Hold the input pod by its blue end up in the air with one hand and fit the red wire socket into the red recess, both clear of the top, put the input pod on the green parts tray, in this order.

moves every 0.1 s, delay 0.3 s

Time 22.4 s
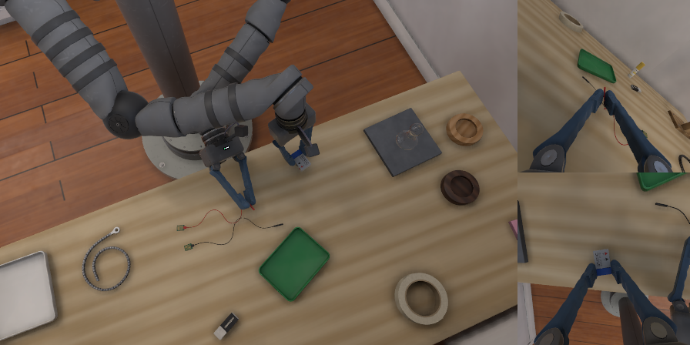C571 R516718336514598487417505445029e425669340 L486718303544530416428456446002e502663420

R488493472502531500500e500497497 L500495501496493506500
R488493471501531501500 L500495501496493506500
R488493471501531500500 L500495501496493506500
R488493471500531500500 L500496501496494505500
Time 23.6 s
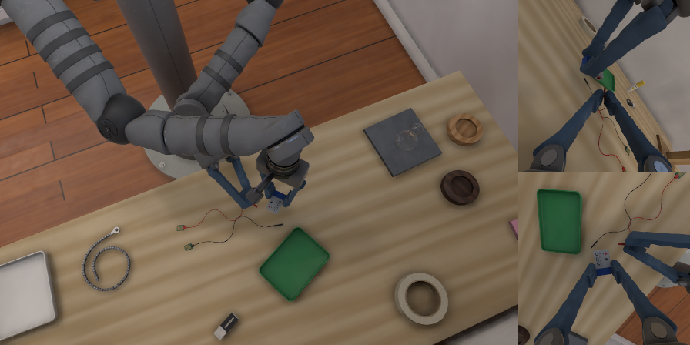C571 R504711307498599484413506549029e425663334 L488713303554531422449438440002e496667420

hold
hold
hold
hold
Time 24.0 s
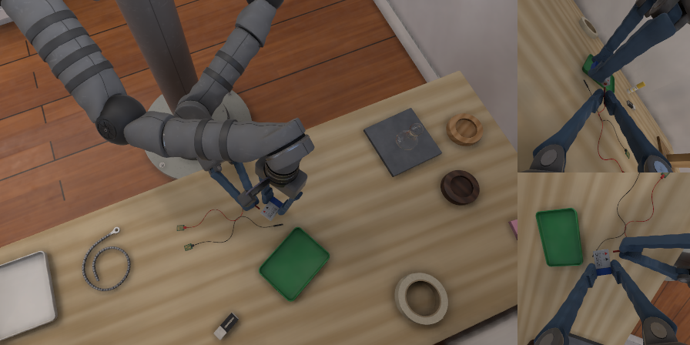C571 R502710303496599484420507560029e425662333 L489713302555531422449438440002e496666420

hold
hold
hold
L501499499498499498500
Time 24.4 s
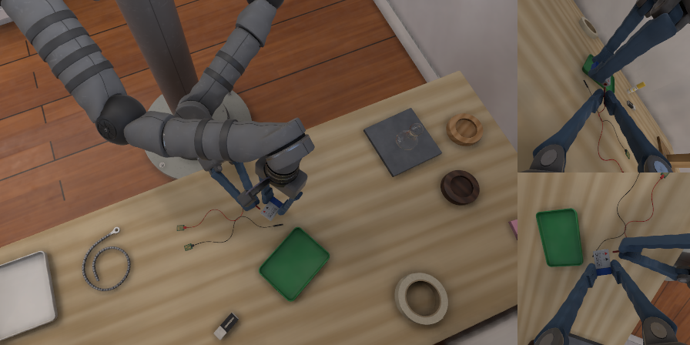C571 R502710303496599484420507560029e425662333 L489713302555531422449438440002e496666420

L503499498497498497500
L503499497497497496500
L502499497497498497500
L502500498
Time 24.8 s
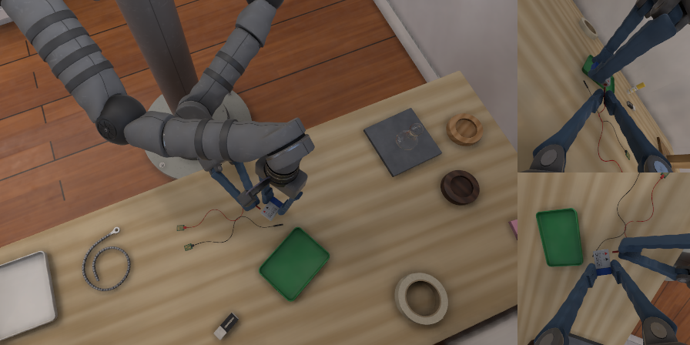C571 R502710303496599484420507560029e425662333 L490713302555529422449438440002e496666420

L503500498
L504500498
L505499497
L505499497
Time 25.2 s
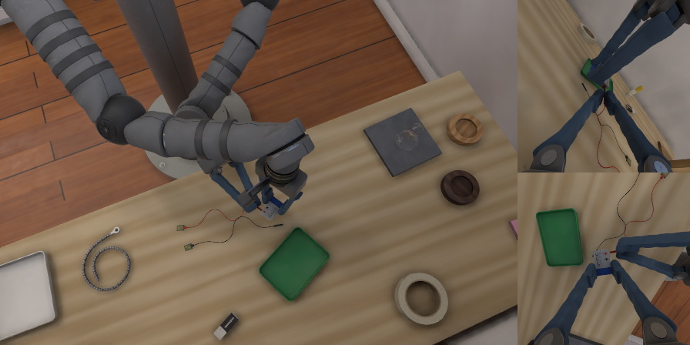C571 R502710303496599484420507560029e425662333 L490713301558525422448438441002e493667419

L507498496
L508498496
L509498495
L510498495
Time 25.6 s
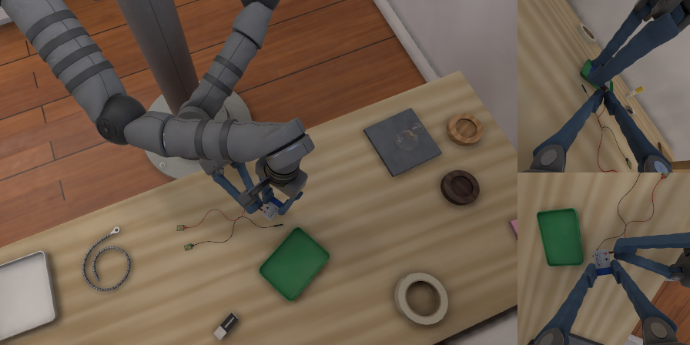C571 R503710303496599484420507560029e425662333 L492713300558525422448438441002e493667418

L510498495
L509498496
hold
hold
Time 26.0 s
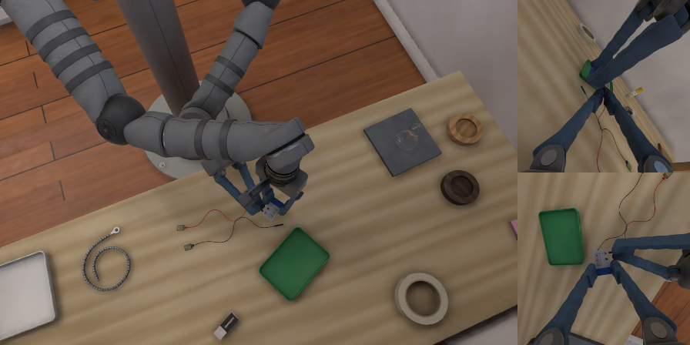C571 R503710303497599483420507559029e425662333 L493713299557525422448438441002e493666418

hold
hold
L504499499
L501500500
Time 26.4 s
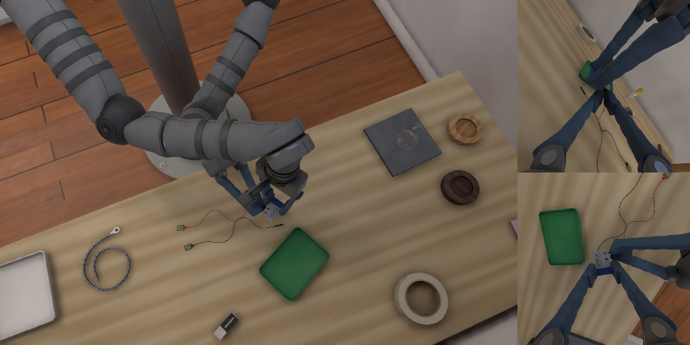C571 R503710303497599483420508559029e425662333 L493712299557525422448438441002e493666418

L499501501
L497502502
hold
hold
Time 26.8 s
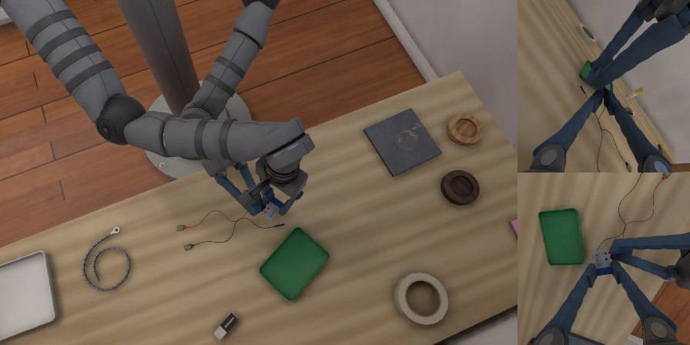C571 R503710303497599483420507559029e425662333 L493713299558525422448438441002e493666418

hold
hold
hold
L498500501
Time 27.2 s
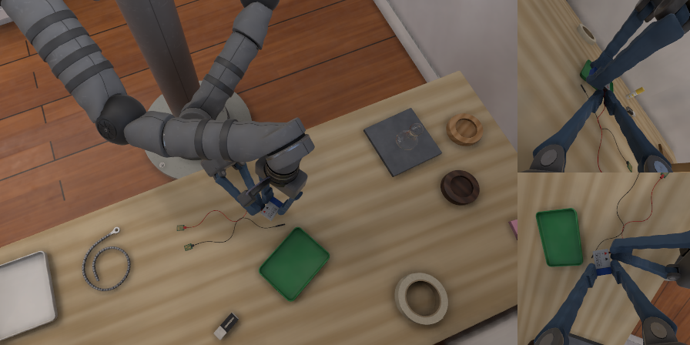C571 R502710303496599484420507560029e425662333 L493713299558525422448438441002e493666418

hold
hold
hold
L498500500500500500510
L498500500500500500509
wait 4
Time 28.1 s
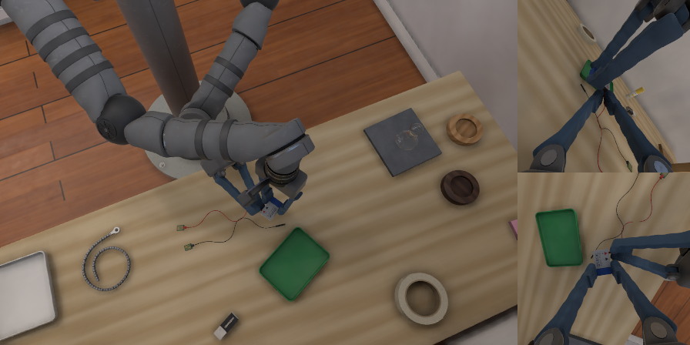C571 R502710303496599484420506560029e425662333 L492713299558525422448438441008e493666418

L499498503
L496496508e506500503
L493493518
L490490530
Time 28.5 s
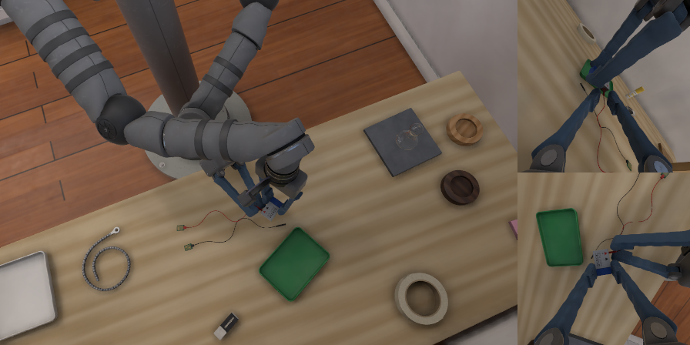C571 R502710303496599484420507560029e425662333 L492713300558525422448438441015e493667418

R501500497500498500500 L492488543
R502501493499495500500 L496488554
R503501484499490500500 L502489562e532517544
R505503474498484501500 L505490566e531516548
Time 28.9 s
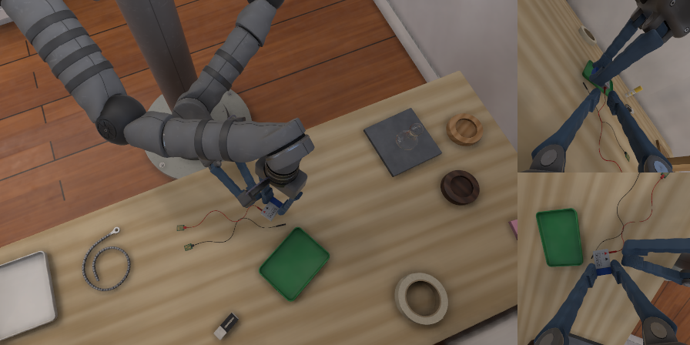C571 R502710303496599484420507560029e425662333 L489710306558525422448438441015e496668421

R507503464497479501500 L505490564e528514547
R509505457496475501500 L505491560e522513545
R510506454495473501500 L504493549e516510537
R511508453494472502500 L503495537e511507528
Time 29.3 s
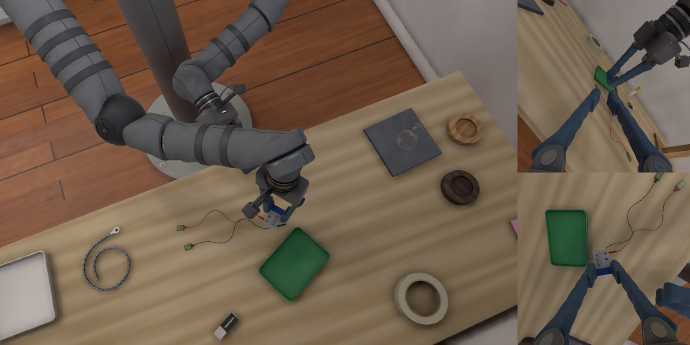C571 R503711297497598482413506549029e426660332 L489707327557526422448438441015e507673435

R510510454494473502500 L502497523
R509512458494475502500
R507513466495480502500
R506512475496485501500
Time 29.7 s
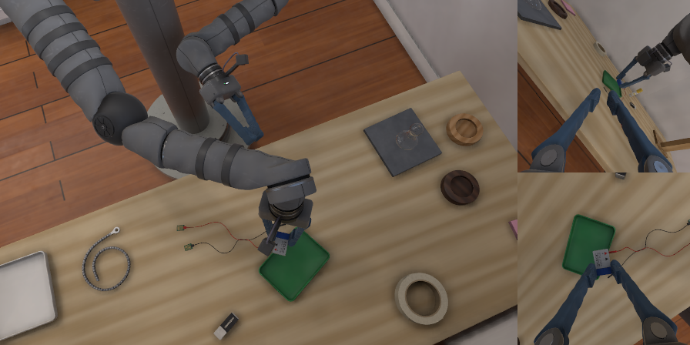C571 R507713282501597478402505520029e429653329 L491704343557525422448438441015e514677449

R504509485497491500500
R502505493498495500500 L500500500
R501502497
hold
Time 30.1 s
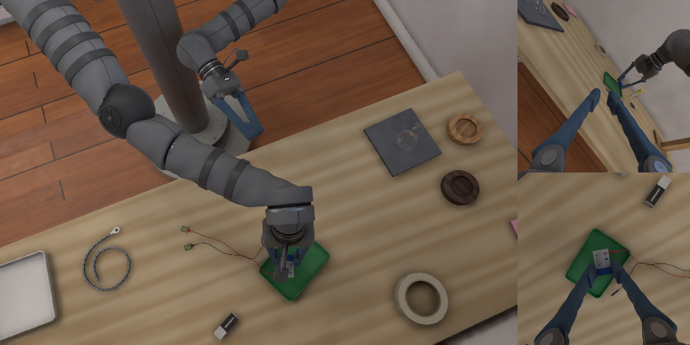C571 R509717271504596474400503497029e434646329 L491704344558525422448438441015e515677451

hold
hold
hold
hold
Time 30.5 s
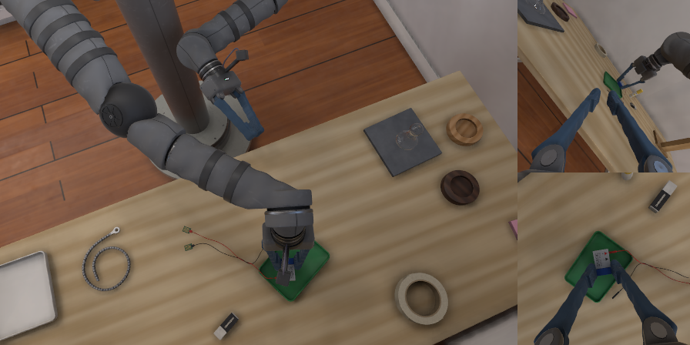C571 R509718270505596472400503495029e435646330 L491704344558525422448438441015e514677451

hold
L501500500
hold
hold
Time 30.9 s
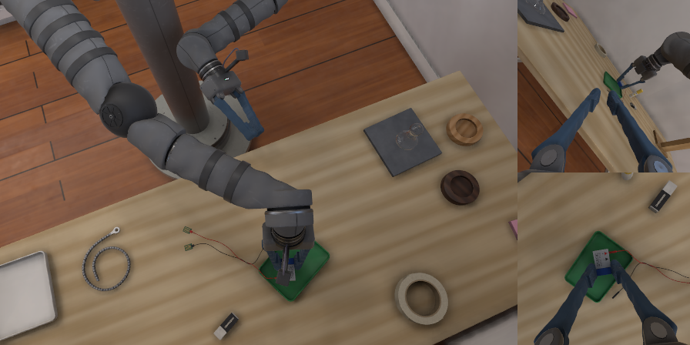C571 R509718270505596472400503495029e435646330 L491704344558525422448438441015e514677451

hold
hold
hold
hold
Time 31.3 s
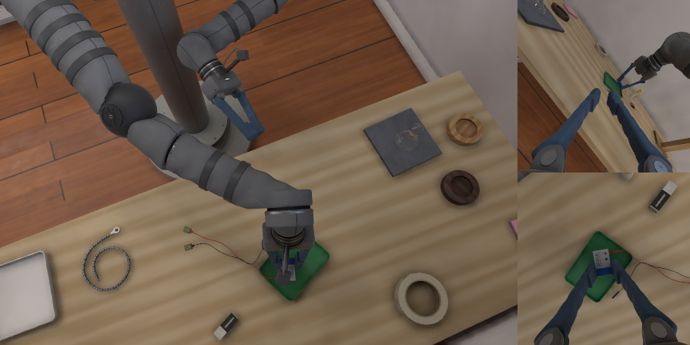C571 R509718270505596472400503495029e435646330 L491704344558525422448438441015e515677451

hold
hold
hold
hold
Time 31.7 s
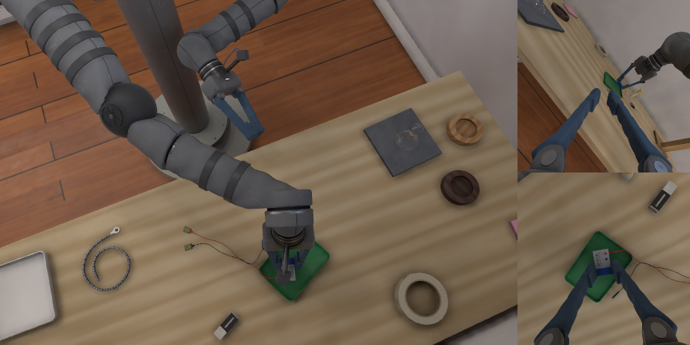C571 R509718270505596472400503495029e435646330 L491704344558525422448438441015e515677451

hold
hold
hold
hold
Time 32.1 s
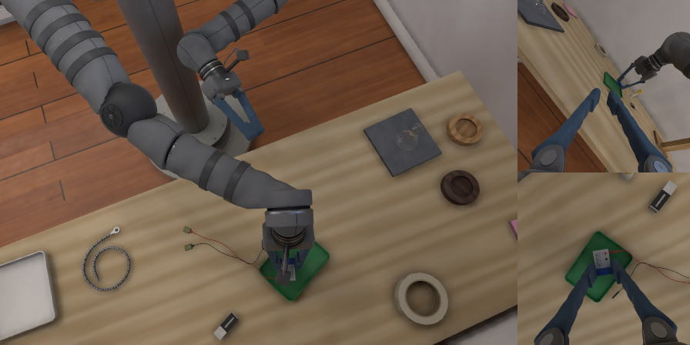C571 R509718270505596472400503495029e435646330 L491704344558525422448438441015e515677451

hold
hold
hold
hold
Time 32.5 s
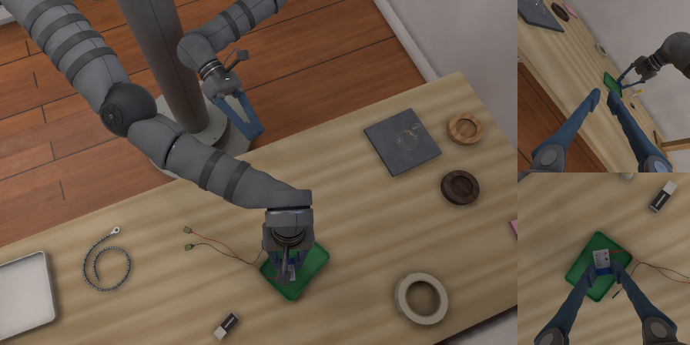C571 R509718270505596472400503495029e435646330 L491704344558525422448438441015e515677451

hold
hold
hold
hold
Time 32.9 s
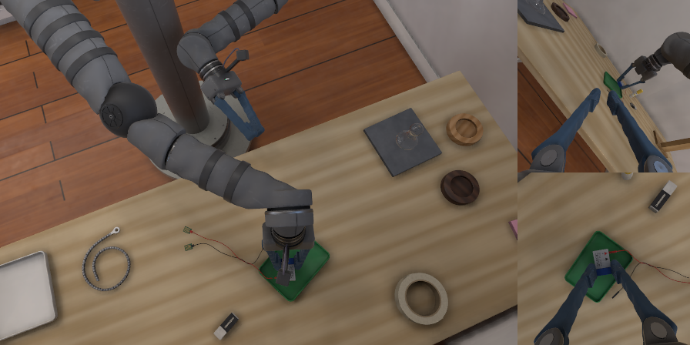C571 R509718270505596472400503495029e435646330 L491704344558525422448438441015e515677451

hold
hold
hold
hold
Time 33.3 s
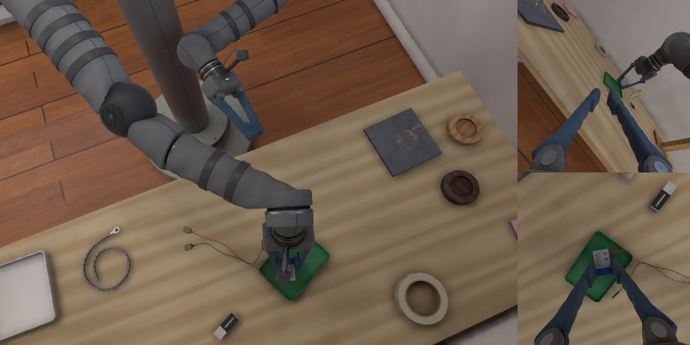C571 R509718270505596472400503495029e435646330 L491704344558525422448438441015e515677451

hold
hold
hold
hold
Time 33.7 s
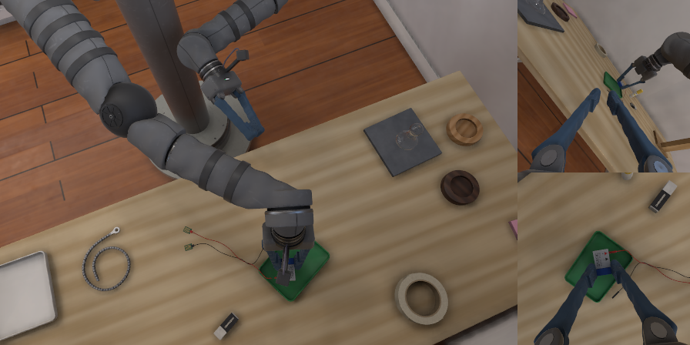C571 R509718270505596472400503495029e435646330 L491704344558525422448438441015e515677451

hold
hold
hold
hold
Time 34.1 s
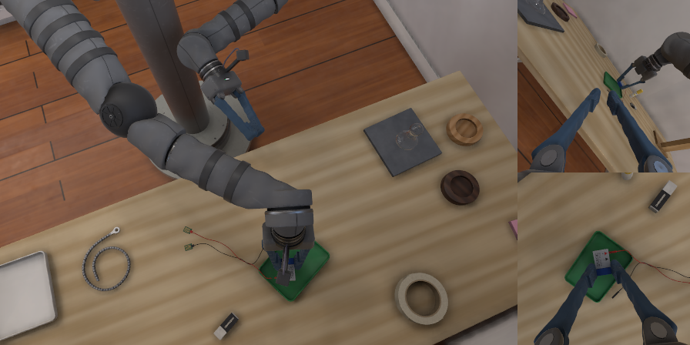C571 R509718270505596472400503495029e435646330 L491704344558525422448438441015e515677451

hold
hold
hold
hold
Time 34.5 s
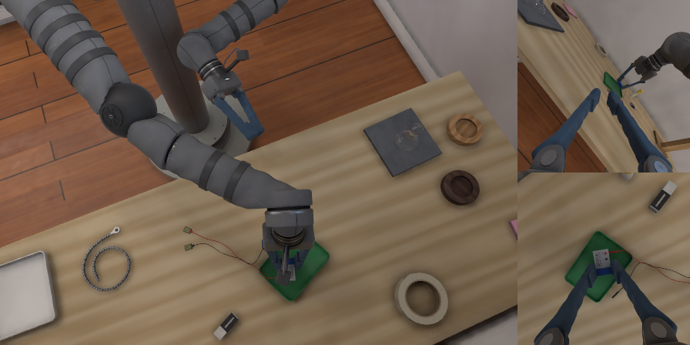C571 R509718270505596472400503495029e435646330 L491704344558525422448438441015e515677451

hold
hold
hold
hold
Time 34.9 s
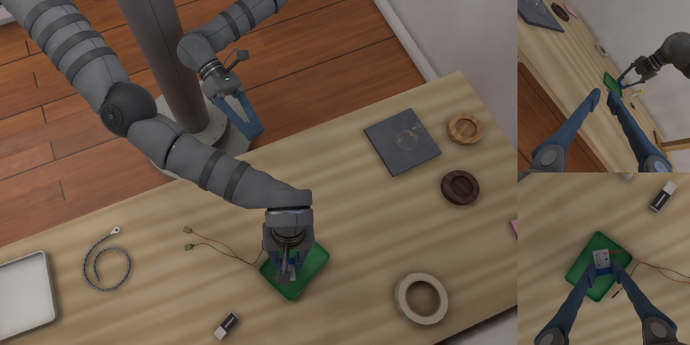C571 R509718270505596472400503495029e435646330 L491704344558525422448438441015e515677451

hold
R500505500
R500510500
R500516500501500500500
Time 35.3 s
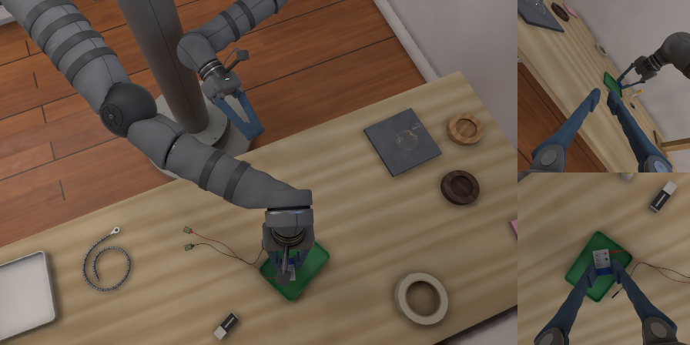C571 R509718270505596472400503495029e435646330 L491704344558525422448438441015e515677451

R500517500
R500516500
R500512500
R500508500
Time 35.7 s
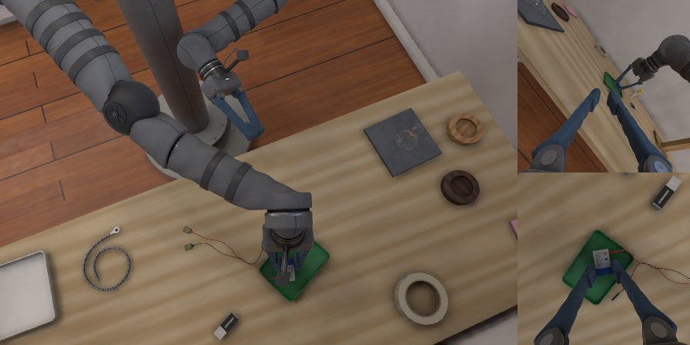C571 R509722270504596473400503495029e436646331 L491704344558525422448438441015e515677451

hold
hold
hold
hold
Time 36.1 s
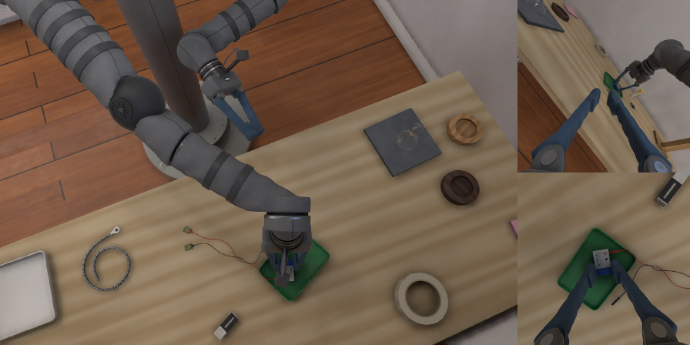C571 R509726270504596473400503495029e439645333 L491704344558525422448438441015e515677451

hold
hold
hold
hold
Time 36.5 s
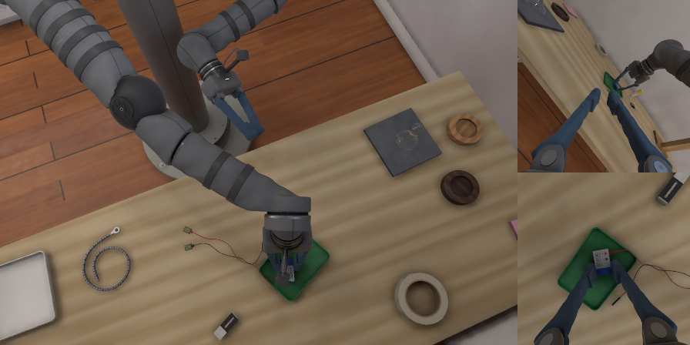C571 R509726270505596473400503495029e439645333 L491704344558525422448438441015e515677451

hold
hold
hold
R500501500500500500511
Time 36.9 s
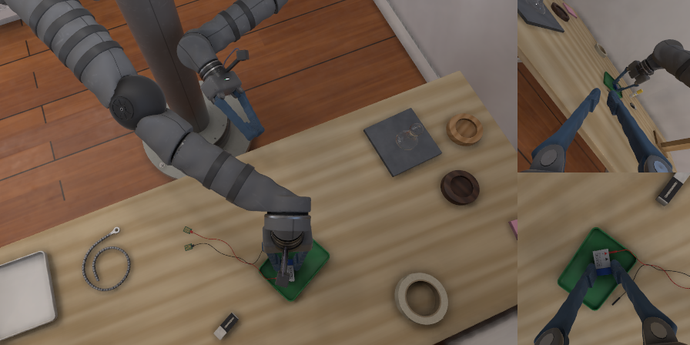C571 R509726270505596473400503495029e439645333 L491704344558525422448438441015e515677451

hold
hold
hold
hold
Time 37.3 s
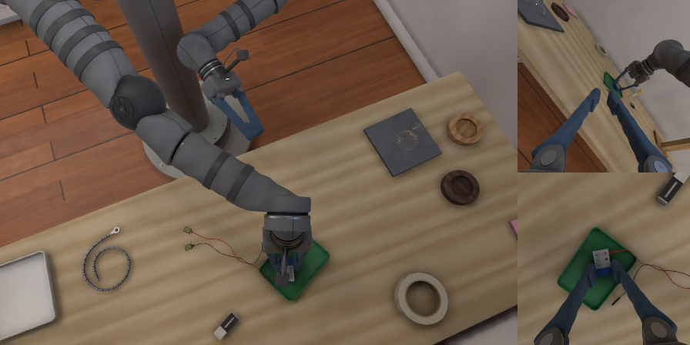C571 R509726270505596473400503495029e439645333 L491704344558525422448438441015e515677451

hold
R500499500
R500494500
R500487500
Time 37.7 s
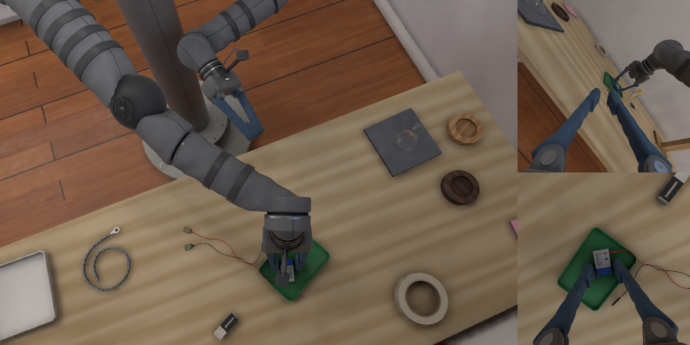C571 R509726270505596473400503495040e439645333 L491704344558525422448438441015e515677451

R499478500502501498500
R496473501504503495500
R491479502509505489500
R486489505514508483500
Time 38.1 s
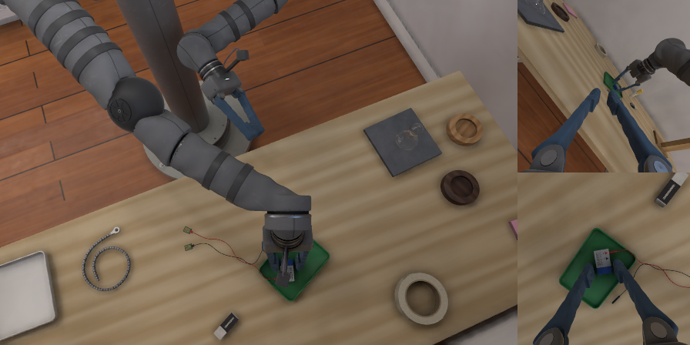C571 R509724270505596473400503495040e438645332 L491704344558525422448438441015e515677451

R483498506518510479500
R481502506521511477500
R481503506522510477500
R482503506522510478500
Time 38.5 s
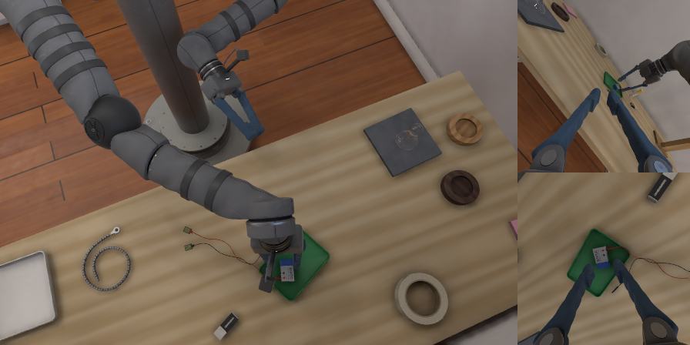C571 R507717271516597483401517502040e427650326 L491704344558525422448438441015e515677451

R485502505519508482500
R489501503514506487500
R494501502509503492500
R497501501
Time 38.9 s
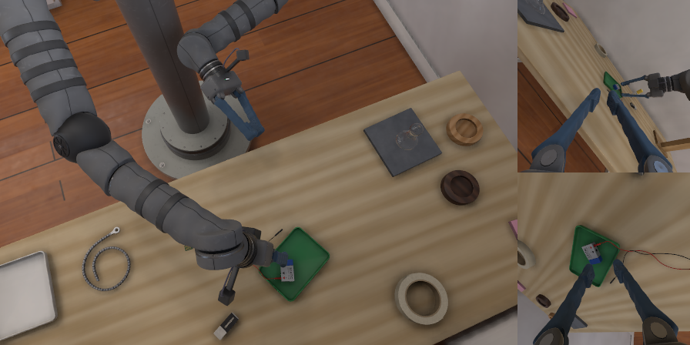C571 R500718273540592503410539521040e409659322 L491704344558525422448438441015e515677451

hold
hold
hold
R500505500
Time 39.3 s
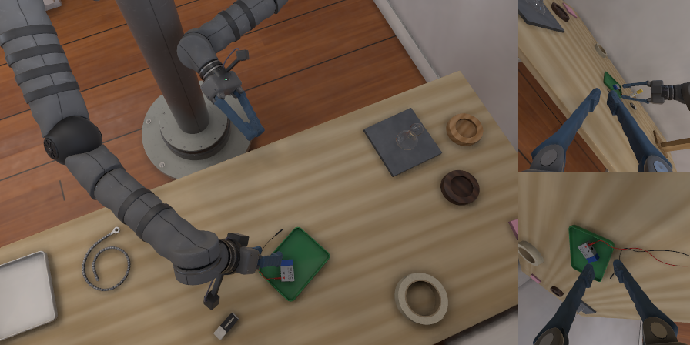C571 R498718274549587510415544528040e403662322 L491704344558525422448438441015e515677451

R501510500
R501514500
R501515500
R500514500
